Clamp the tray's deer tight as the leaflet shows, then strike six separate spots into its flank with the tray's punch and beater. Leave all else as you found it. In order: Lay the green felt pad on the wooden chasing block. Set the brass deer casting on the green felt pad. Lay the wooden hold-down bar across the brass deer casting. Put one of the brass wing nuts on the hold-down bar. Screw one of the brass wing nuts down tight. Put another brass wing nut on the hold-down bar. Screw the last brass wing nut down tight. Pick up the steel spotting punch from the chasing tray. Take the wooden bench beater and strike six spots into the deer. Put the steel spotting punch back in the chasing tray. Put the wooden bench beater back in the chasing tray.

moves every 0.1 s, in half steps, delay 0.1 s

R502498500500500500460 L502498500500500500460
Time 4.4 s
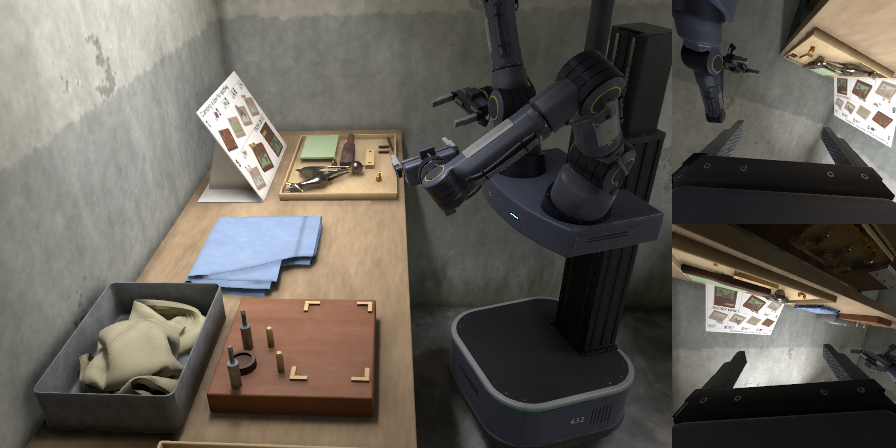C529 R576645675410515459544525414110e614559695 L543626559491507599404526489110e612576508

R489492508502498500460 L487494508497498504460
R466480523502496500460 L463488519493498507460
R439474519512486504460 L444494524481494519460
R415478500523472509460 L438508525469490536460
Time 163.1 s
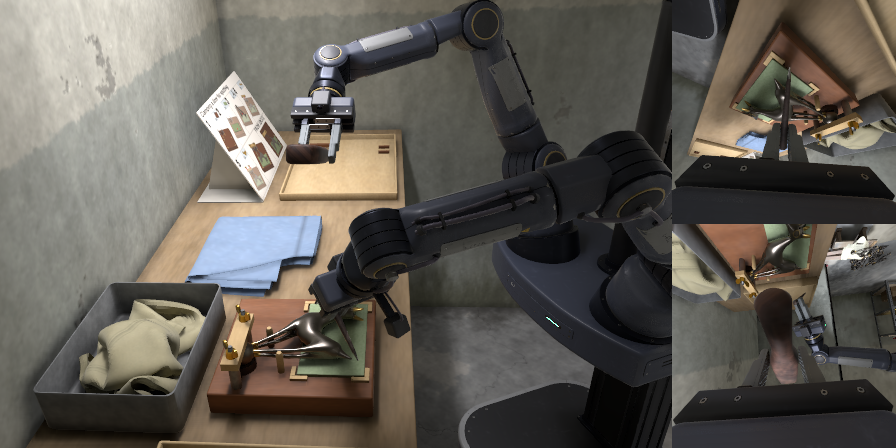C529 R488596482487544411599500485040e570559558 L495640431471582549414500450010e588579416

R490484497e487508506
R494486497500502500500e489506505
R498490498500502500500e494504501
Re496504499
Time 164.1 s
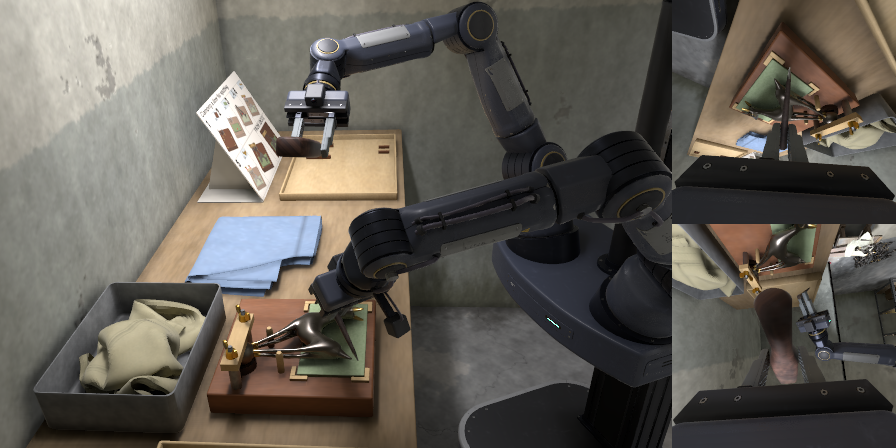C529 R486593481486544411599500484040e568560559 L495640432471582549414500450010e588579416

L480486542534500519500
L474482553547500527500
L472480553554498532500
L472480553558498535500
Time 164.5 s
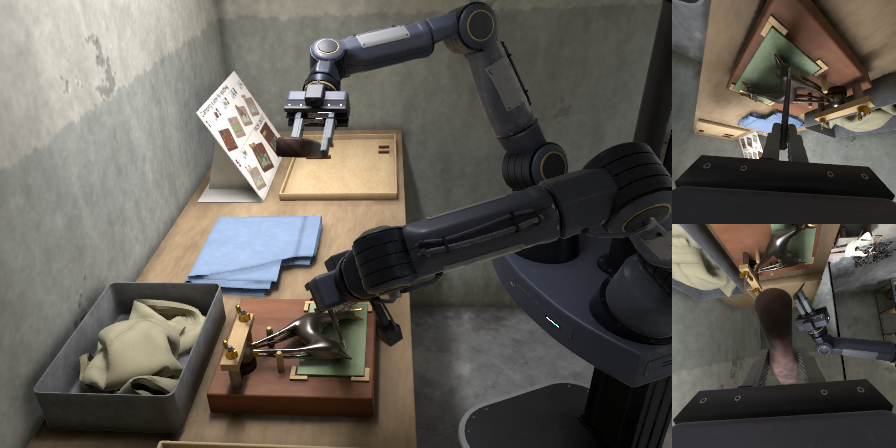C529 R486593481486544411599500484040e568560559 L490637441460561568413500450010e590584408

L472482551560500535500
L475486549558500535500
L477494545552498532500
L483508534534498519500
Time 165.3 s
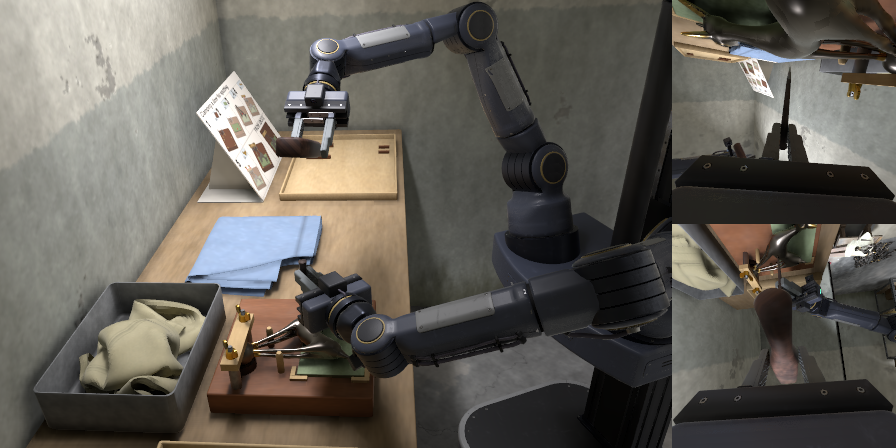C529 R486593481486544412599500484040e568560559 L481638456449504586414500449010e584607396

L502508500
R502498502
hold
hold
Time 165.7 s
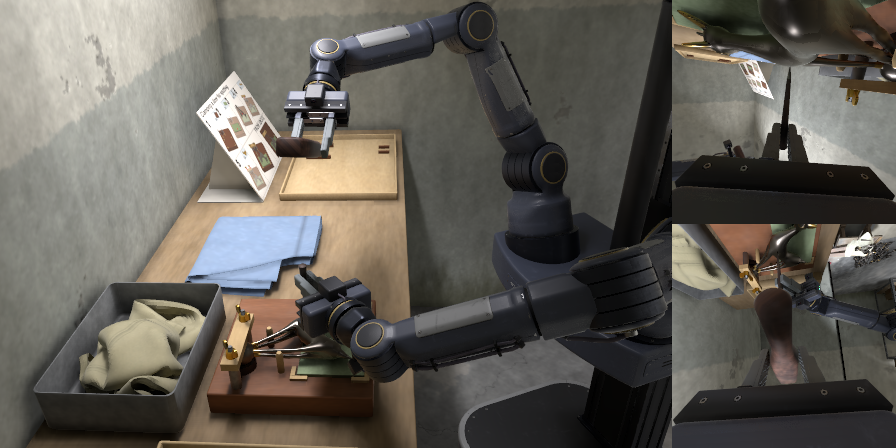C529 R486594481486544412599500484040e568560560 L481639455449504586414500449010e584608396

hold
hold
R502496502
L502500502
L501500504
R502498502
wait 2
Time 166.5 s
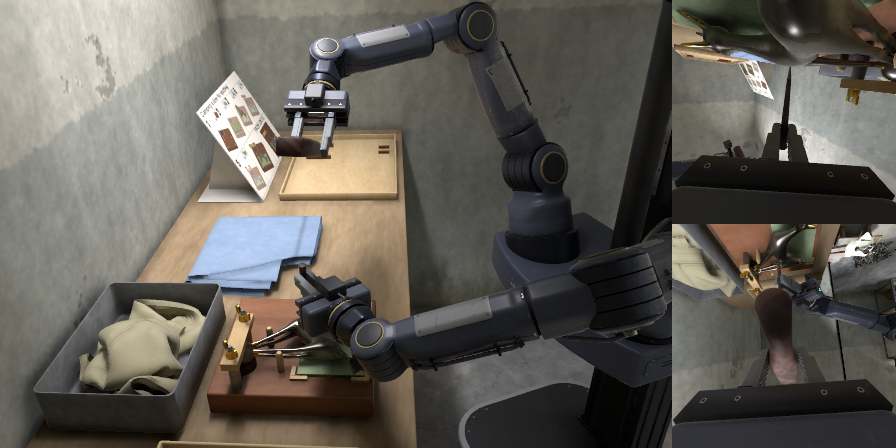C529 R486593481486544412599500484040e568560560 L481639456449504586414500449010e584608396

R504544503512500498500
R503610505533500495500
R503718508568500490500
R504758513583500488500
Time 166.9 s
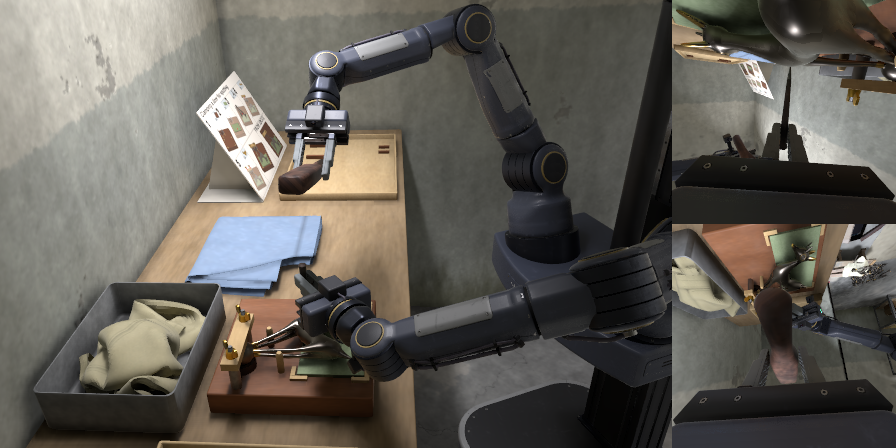C529 R486618482488567426599500484040e564562554 L481639456449504586414500449010e584608396

R504558503519500497500
R501304492442500510500
R504266501442500512500 L508494503
R504360499 L506490501
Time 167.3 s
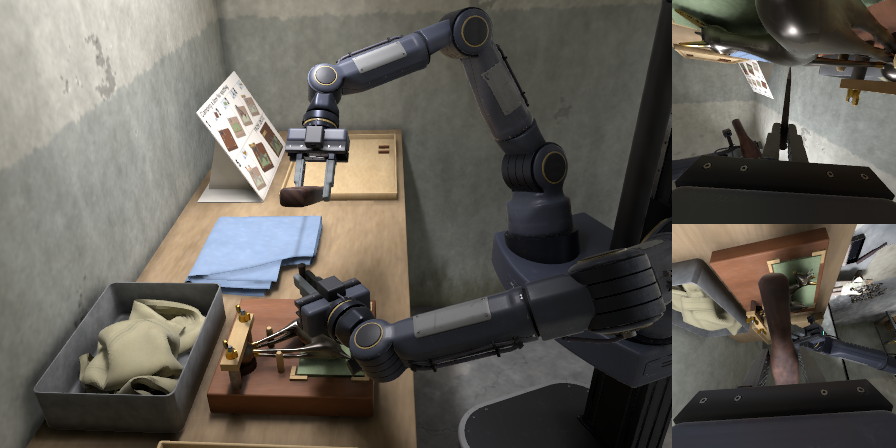C529 R486605483487558420599500484040e567560557 L482639456449504586414500449010e584607396

R499430492500500498500 L503492490
R499462496510500497500 L508498487
R502476500512500498500 L510504489
R506494501514500500500 L507506497
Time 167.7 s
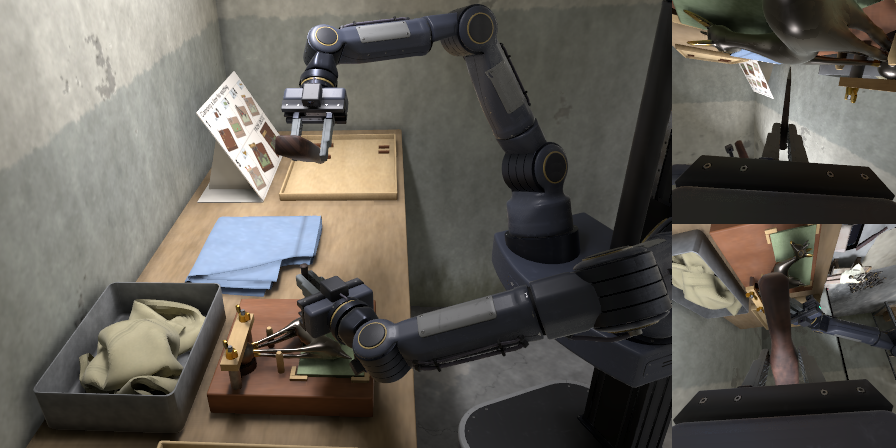C529 R486595481488563423599499484040e567560554 L482639454449504586414500449010e585607395

R508542497521500497500 L504504501
R511604494533500495500
R510708501564500489500
R508756513583500488500
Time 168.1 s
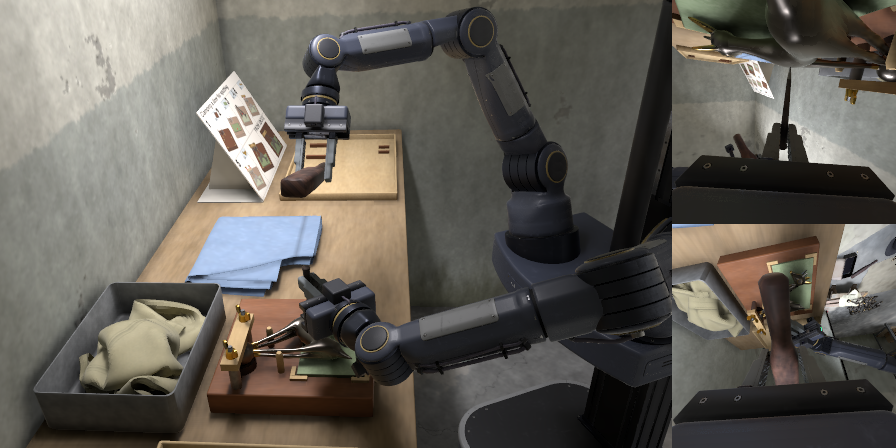C529 R488619481491583445599500484040e564562546 L483639454449504586414500449010e585607395

R503578505527500496500 L500502500
R499324490446500510500
R501260496435500513500 L503496505
R504344499 L502490502
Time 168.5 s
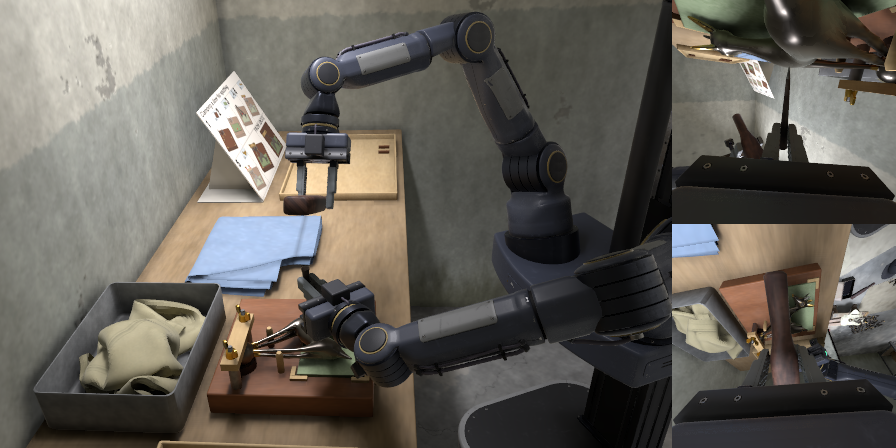C529 R488607481489577437599501484040e566560549 L483639454449504586414500449010e585607395

R499422492498500500500 L495492491
R501456494508500497500 L492496485
R504474501512500498500 L493502491
R502490502512500500500 L498506498
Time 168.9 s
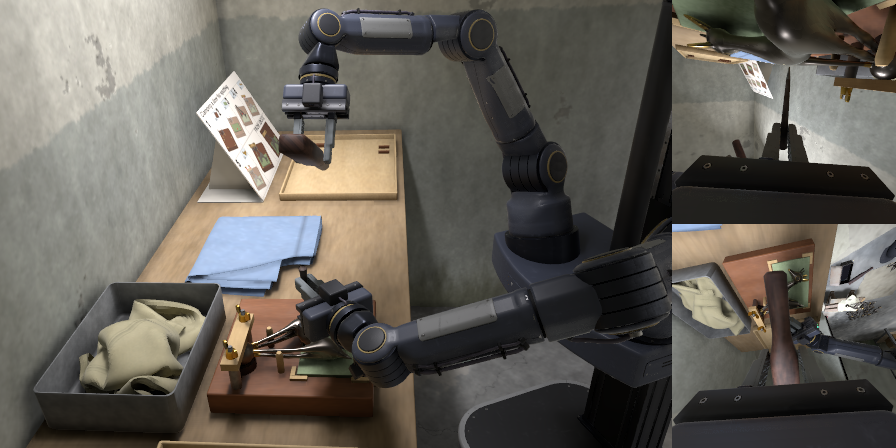C529 R488596480491580441599500484040e565561545 L481639452449504586414500449010e584608396

R498530500518500499500 L502506502
R495584493529500494500
R496672499556500490500
R500756514583500486500
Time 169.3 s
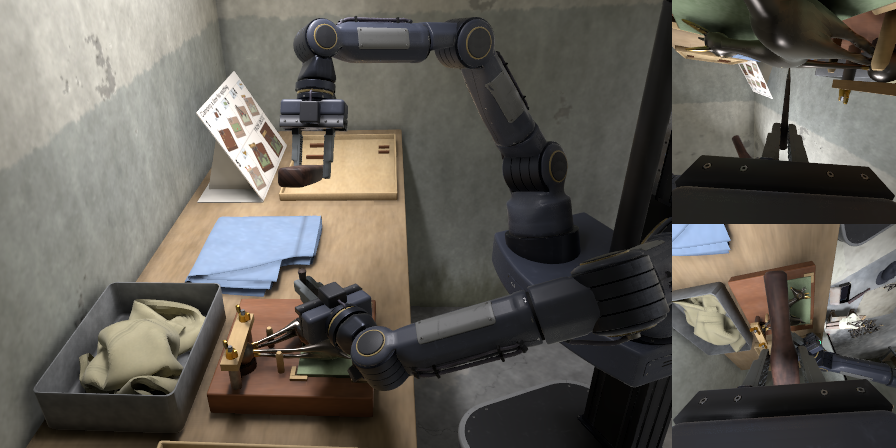C529 R486616479494593464599499484040e560565535 L481640452449504586414500449010e584608396

R504668515556498492500
R502464500489498505500
R502386498465500507500
R503470505492500503500
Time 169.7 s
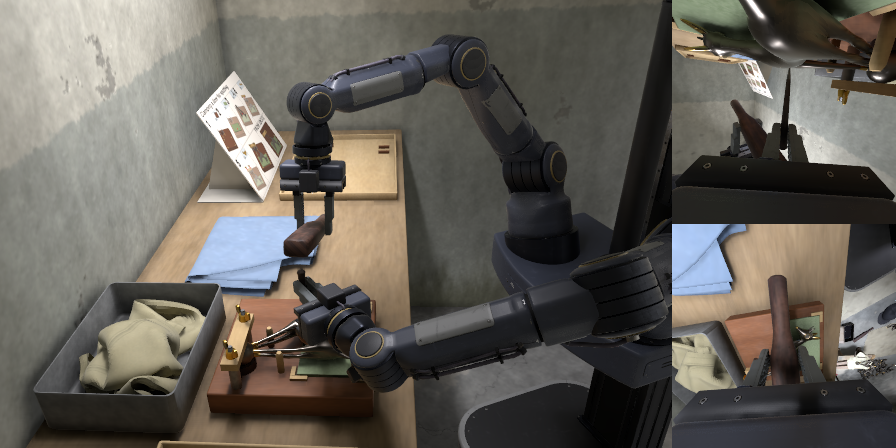C529 R487625480495596474599501484040e559566532 L481640452449504586414500449010e584608396

R501564504519500497500
R502576502525500496500
R503546505517500496509
R504518503506500499500
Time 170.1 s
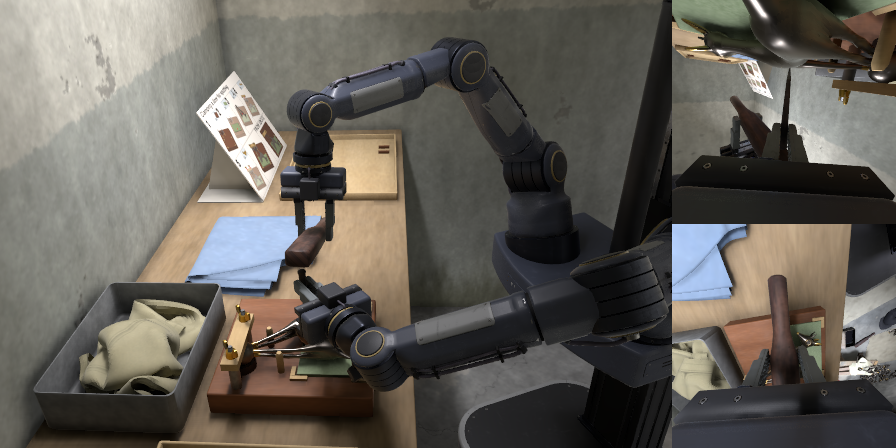C529 R487638481498599488599500484040e557570525 L481640452449504586414500449010e584608396

R502500502496500501500
R502492502488500502500
R502490500479500503500
R500486498473500504500
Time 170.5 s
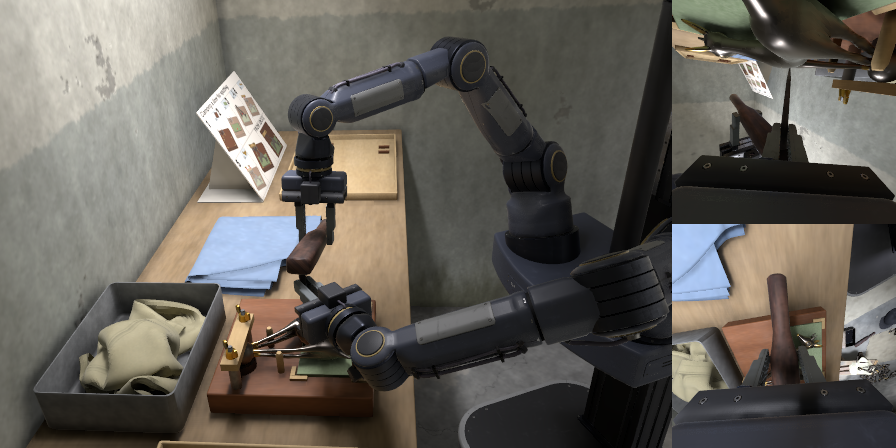C529 R487637481497598480599500484041e557569529 L481640452449504586414500449010e584608396

R500484498469500506500
R500482498465500505500
R502482498463500505500
R502484498465500505500
